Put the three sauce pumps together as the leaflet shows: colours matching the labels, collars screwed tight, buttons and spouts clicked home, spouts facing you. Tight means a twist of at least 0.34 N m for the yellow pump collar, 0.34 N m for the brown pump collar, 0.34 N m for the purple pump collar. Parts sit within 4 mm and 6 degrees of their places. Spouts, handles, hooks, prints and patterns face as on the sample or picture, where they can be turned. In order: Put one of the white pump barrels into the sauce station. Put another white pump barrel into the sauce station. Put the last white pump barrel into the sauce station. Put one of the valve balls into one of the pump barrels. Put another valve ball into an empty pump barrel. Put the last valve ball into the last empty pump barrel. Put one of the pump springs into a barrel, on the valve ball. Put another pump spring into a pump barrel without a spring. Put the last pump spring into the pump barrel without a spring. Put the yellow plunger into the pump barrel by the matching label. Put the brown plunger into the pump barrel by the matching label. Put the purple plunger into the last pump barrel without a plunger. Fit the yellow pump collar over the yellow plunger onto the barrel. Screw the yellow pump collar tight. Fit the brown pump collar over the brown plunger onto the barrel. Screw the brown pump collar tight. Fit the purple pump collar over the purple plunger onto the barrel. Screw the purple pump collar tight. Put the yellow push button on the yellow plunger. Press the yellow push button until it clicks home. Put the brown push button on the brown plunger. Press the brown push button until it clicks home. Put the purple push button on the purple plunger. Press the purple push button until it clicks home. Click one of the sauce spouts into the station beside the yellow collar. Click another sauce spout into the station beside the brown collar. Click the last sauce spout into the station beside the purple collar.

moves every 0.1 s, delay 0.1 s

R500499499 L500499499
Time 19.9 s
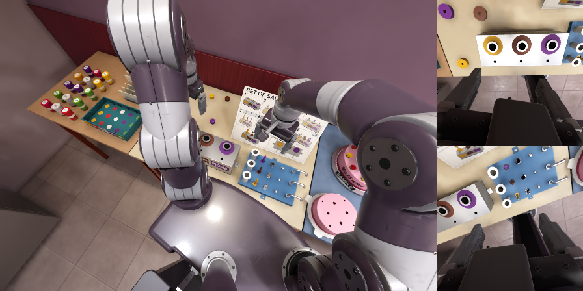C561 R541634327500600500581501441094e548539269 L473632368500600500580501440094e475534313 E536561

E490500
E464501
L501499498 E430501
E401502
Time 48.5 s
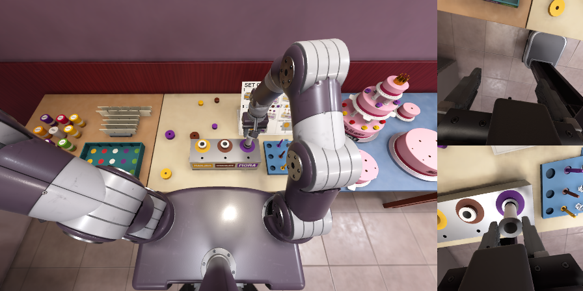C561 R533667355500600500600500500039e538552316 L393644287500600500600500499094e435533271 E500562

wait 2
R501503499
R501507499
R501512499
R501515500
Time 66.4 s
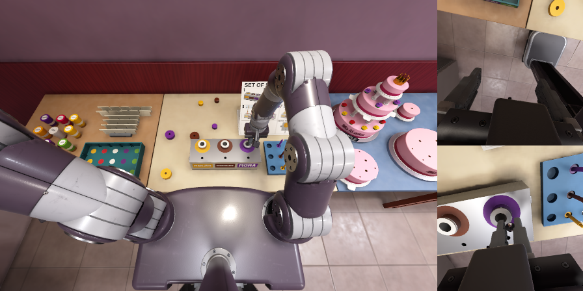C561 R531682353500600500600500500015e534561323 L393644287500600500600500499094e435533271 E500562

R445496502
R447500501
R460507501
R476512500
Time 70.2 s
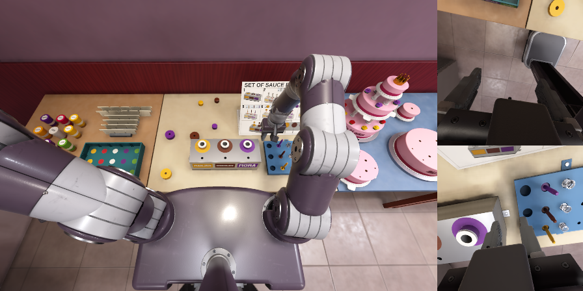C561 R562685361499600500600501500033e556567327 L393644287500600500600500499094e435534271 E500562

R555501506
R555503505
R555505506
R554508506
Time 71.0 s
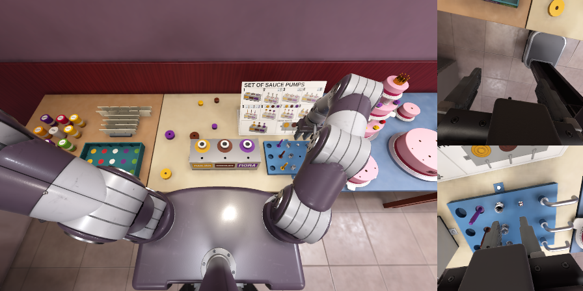C561 R604696365499600499600501500033e582584328 L393644287500600500600500499094e435534271 E500562

R512527501
R504516500
hold
hold
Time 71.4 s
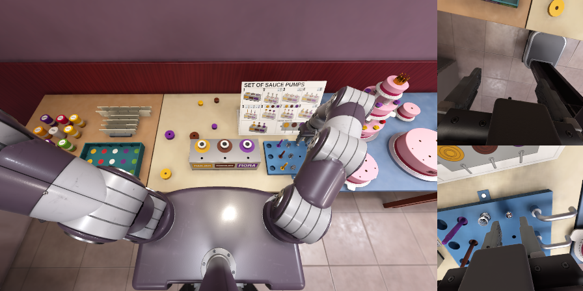C561 R607703365500600500600500500033e584591328 L393644287500600500600500499094e435534271 E500562

R499499499
hold
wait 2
R499499500
hold
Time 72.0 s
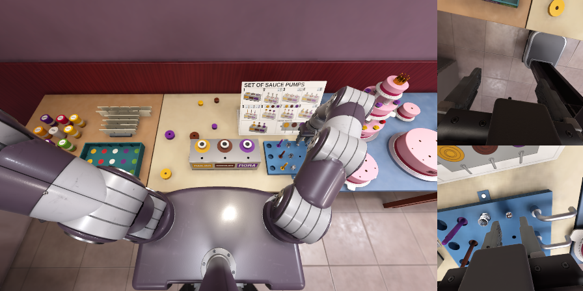C561 R607703366500600500600500500033e584591329 L393644287500600500600500499094e435534271 E500562

R499499499
hold
hold
R499508499
R499516500
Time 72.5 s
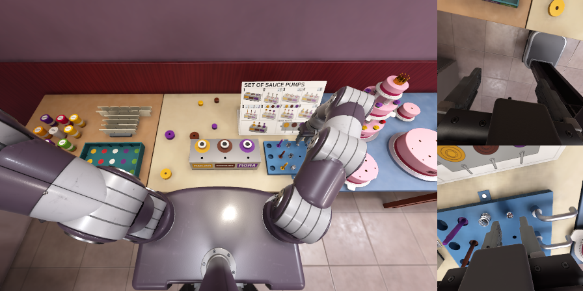C561 R607703366500600500600500500033e584592329 L393644287500600500600500499094e435533271 E500562

R499521500
R500519500
R500515499
R500510499
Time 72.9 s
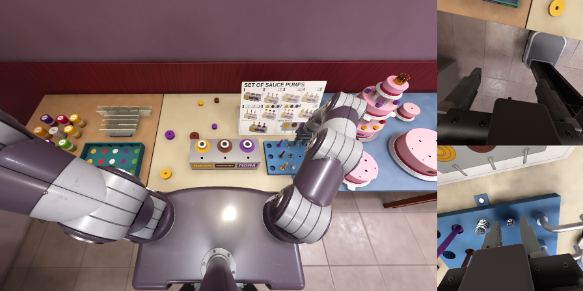C561 R607712366500600500600500500033e585600330 L393644287500600500600500499094e435534271 E500562

R499505498
hold
hold
hold
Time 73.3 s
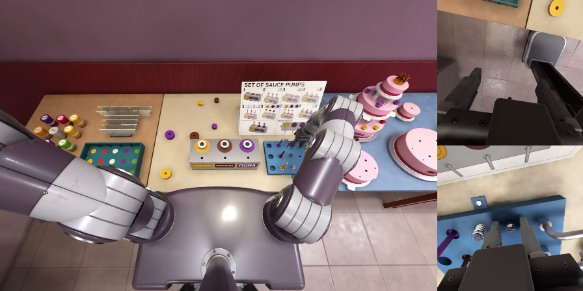C561 R607714366500600500600500500033e585601330 L393644287500600500600500499094e435534271 E500562

R500499499500500500480
hold
hold
hold
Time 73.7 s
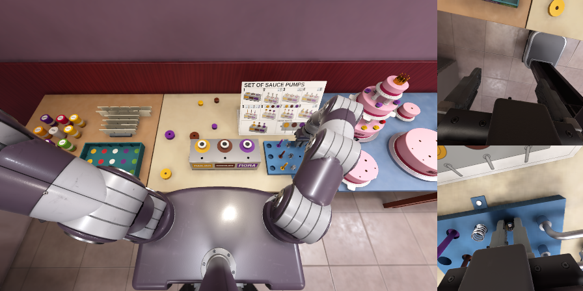C561 R607714366500600500600500500015e585601330 L393644287500600500600500499094e435534271 E500562

R499493499
R498481499
R491470498
R480462496
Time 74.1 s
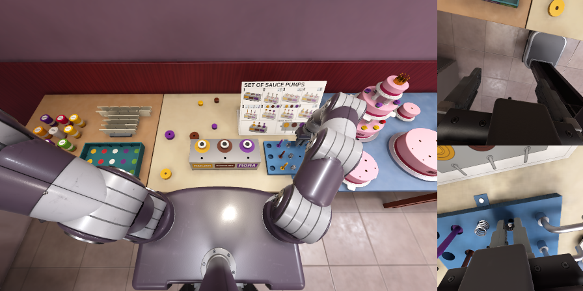C561 R605708365500600500600500500015e584594329 L393644287500600500600500499094e435534271 E500562

R468461494
R459467493
R454474492
R451480492500500501500
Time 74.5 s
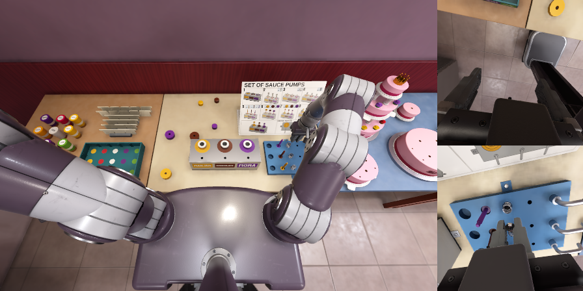C561 R590694363501600500600499500015e574578328 L393644287500600500600500499094e435534271 E500562

R450484491
R449486491
R449488491
R449489491
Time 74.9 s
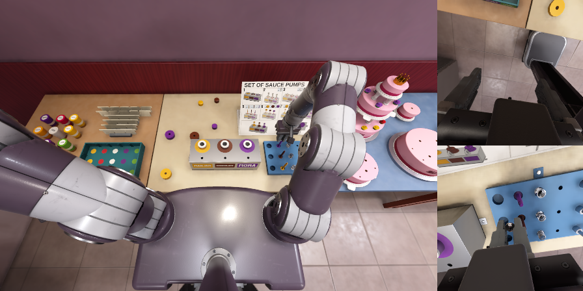C561 R569688360501600501600499500015e561570327 L393644287500600500600500499094e435534271 E500562

R449489491
R448489491
R448491491
R449492491
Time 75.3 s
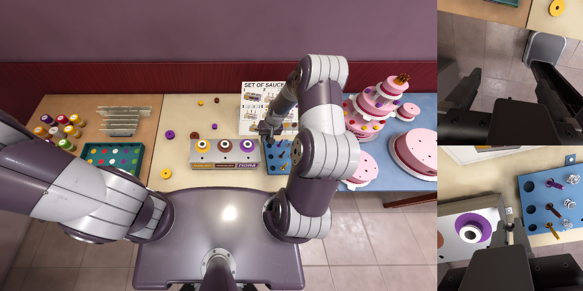C561 R548684357501600501600499500015e547564326 L393644287500600500600500499094e435534271 E500562

R456495492
R467500494
R480503496
R492502498
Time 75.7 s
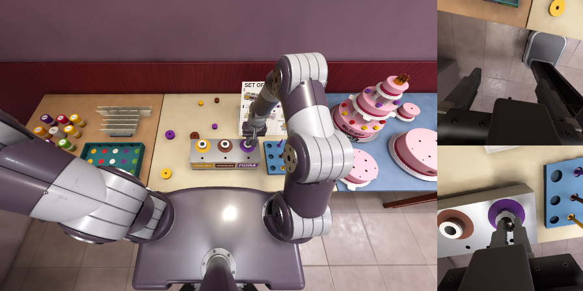C561 R533684355500600500600500500015e538564325 L394644287500600500600500499094e435534271 E500562

hold
hold
hold
R500499499
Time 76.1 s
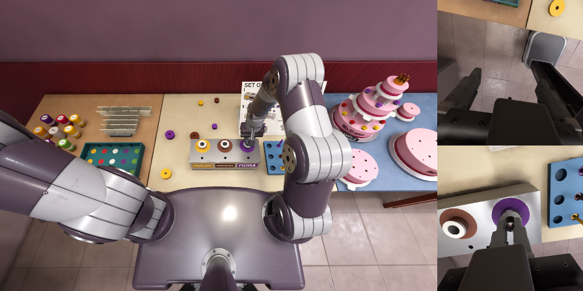C561 R533684355500600500600500500015e537564325 L393644287500600500600500499094e435534271 E500562

hold
R500502498
R501506498
R501508498
R501507499
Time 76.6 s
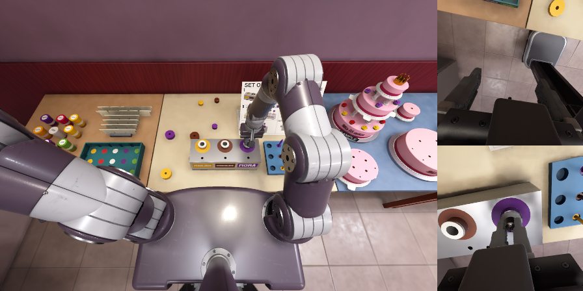C561 R533686354500600500600500500015e537565326 L393644287500600500600500499094e435534271 E500562

R500504499
hold
hold
hold
R501500500500500500509
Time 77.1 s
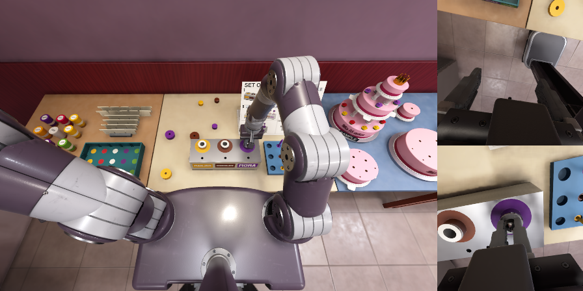C561 R533687354500600500600500500015e537566326 L393644287500600500600500499094e435534271 E500562

hold
hold
R501499499
R504496498500500500513
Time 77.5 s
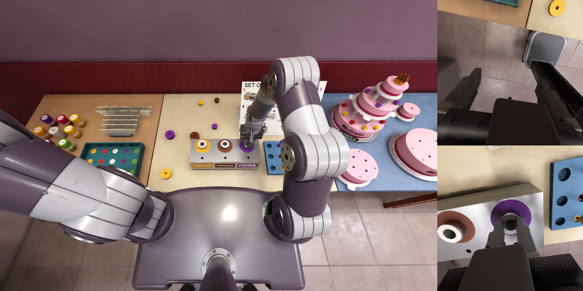C561 R533688354500600500600500500024e537566326 L393644287500600500600500499094e435534271 E500562

R509492496
R519490492
R533492487
R544496484
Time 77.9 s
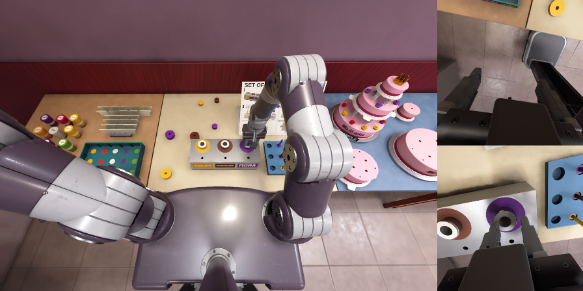C561 R538685352500600500600500500037e543563324 L393644287500600500600500499094e435534271 E500562

R549498483
R550500482
R550500482
R550502482
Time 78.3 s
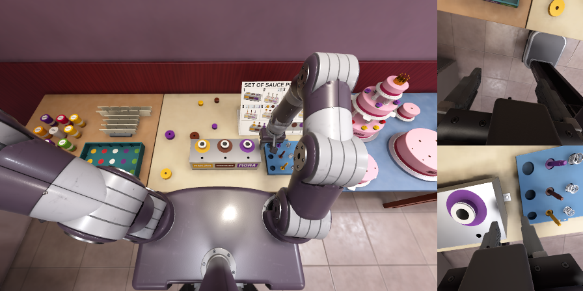C561 R558684345499600500600501500037e556561321 L393644287500600500600500499094e435534271 E500562

R550503483
R549507483
R548511483
R544519484
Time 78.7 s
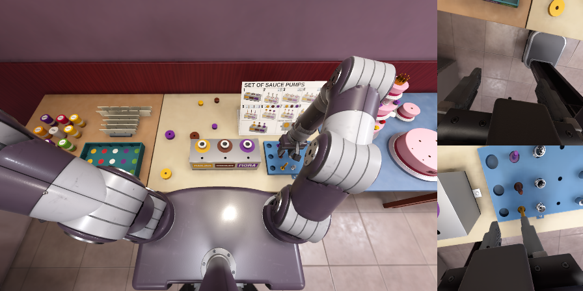C561 R579686338499600500600501500037e572564317 L393644287500600500600500499094e435534272 E500562

R539528486
R529531490
R516529494
R506520498
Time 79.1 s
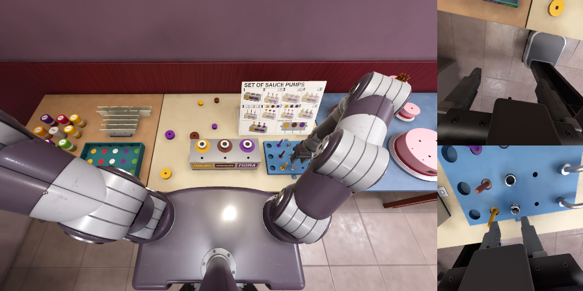C561 R593698333499600500600501500037e582574318 L393644287500600500600500499094e435534272 E500562

R501509499
hold
hold
hold
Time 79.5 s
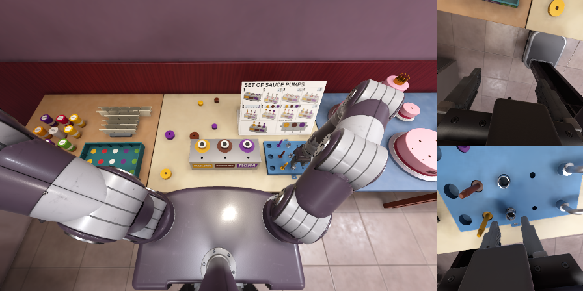C561 R594702333500600500600500500037e583577318 L393644287500600500600500499094e435534271 E500562

R500508499
R501517499
R501521499
R500519500
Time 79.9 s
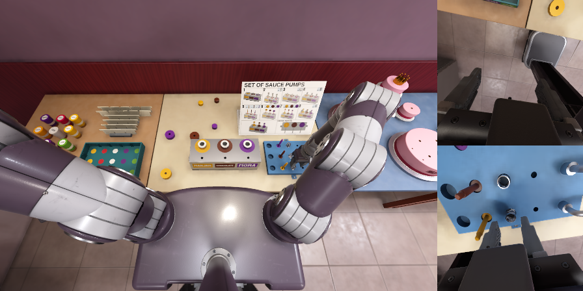C561 R594706333500600500600500500037e585582320 L393644287500600500600500499094e435534272 E500562

R500515500
R500511500e506510506 Le500501500
R500505499
hold
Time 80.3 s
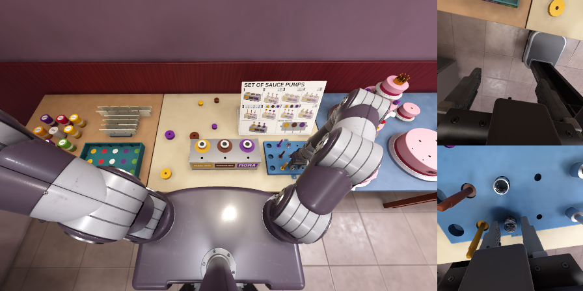C561 R594713333500600500600500500037e586587322 L393644287500600500600500499094e435534271 E500562

hold
hold
R500499500500500500480
hold
hold
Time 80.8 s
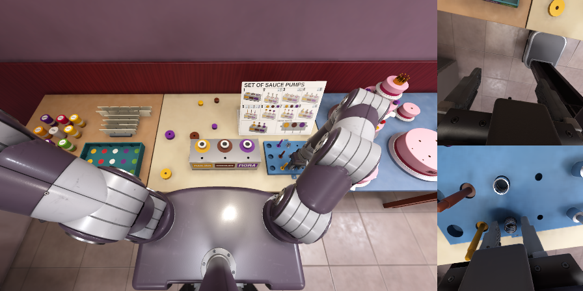C561 R594713333500600500600500500020e586587322 L393644287500600500600500499094e435534271 E500562

hold
R500494499
R500483499
R499472499
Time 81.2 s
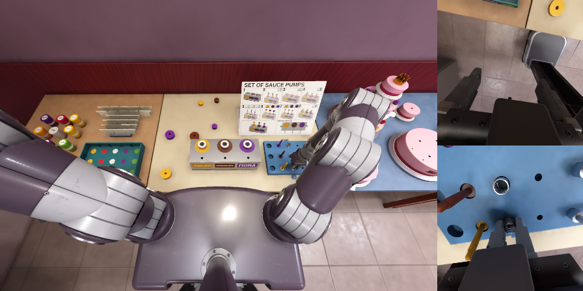C561 R594711333500600500600500500020e586584321 L393644287500600500600500499094e435534271 E500562

R498463499
R493458500
R486454502
R476456504
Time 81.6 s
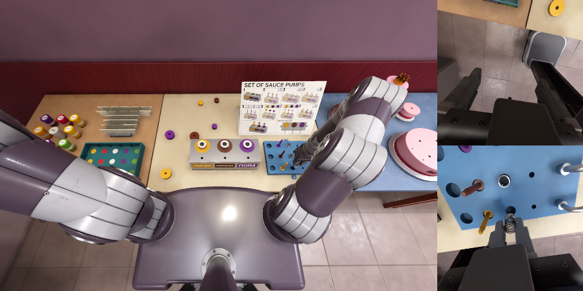C561 R592695333501600500600499500020e580568317 L393644287500600500600500499094e435534271 E500562

R465462505
R457471506
R452479508
R449486509
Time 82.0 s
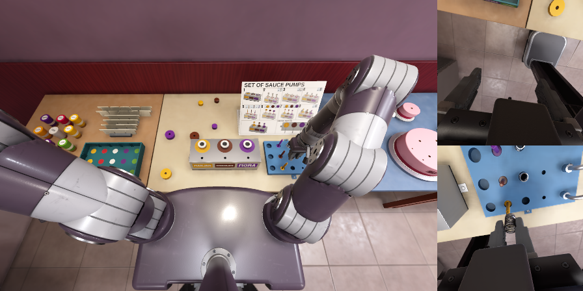C561 R577681336501600500600499500020e565557315 L393644287500600500600500499094e435534272 E500562

R447492508
R447496508
R447498508
R446499509
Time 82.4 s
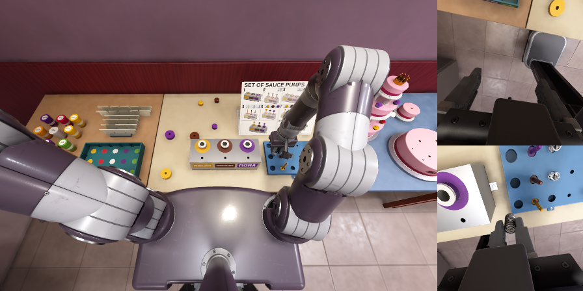C561 R556677340501600500600499500020e550554317 L393644287500600500600500499094e435534271 E500562

R446499509
R447498509
R447498509
R447498509
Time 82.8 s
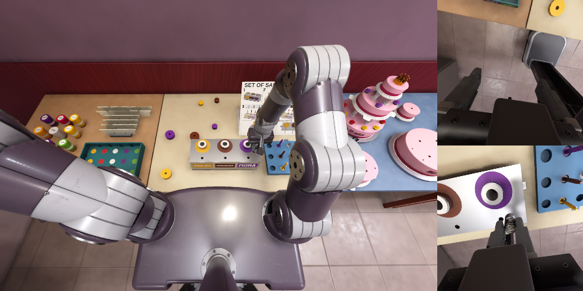C561 R534677344501600500600499500020e535555318 L393644287500600500600500499094e435534271 E500562

R447499508
R447498509
R447498509
R447499509501500501500
